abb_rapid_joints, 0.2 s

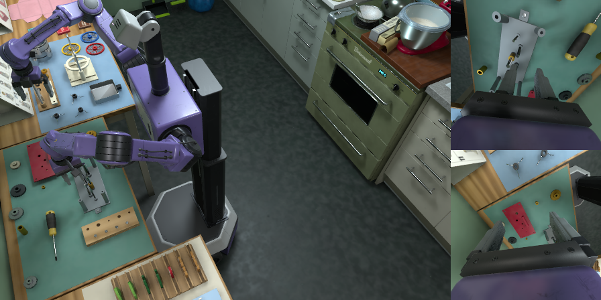R joints 159 49 31 102 -20 -103 -13, 469 -310 261, 0 0 -100, -97 26 0, 94. L joints 138 13 45 106 -26 -66 -7, 443 45 128, 0 -2 -100, 99 10 0, 38. Torso joints 737. Base. Camera 289 988 1309, -28 -54 -79, -90 44 1
T_ROB_R: MoveAbsJ [158.7,48.6,30.8,102.2,-20.1,-102.9,-13.4], vmax, fine, tool0;
T_ROB_R: g_MoveTo 94.0;
T_ROB_L: MoveAbsJ [137.9,12.9,45.3,106.0,-26.3,-66.3,-6.6], vmax, fine, tool0;
T_ROB_L: g_MoveTo 38.0;
Set_torso [736.7];
Set_base [0.0,0.0,0.0];

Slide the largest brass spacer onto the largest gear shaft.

T_ROB_R: MoveAbsJ [158.7,48.7,30.8,102.3,-20.1,-103.0,-13.3], vmax, fine, tool0;
T_ROB_L: MoveAbsJ [131.7,11.8,41.8,93.0,-23.8,-68.4,-6.6], vmax, fine, tool0;
Set_base [0.2,0.0,0.0];
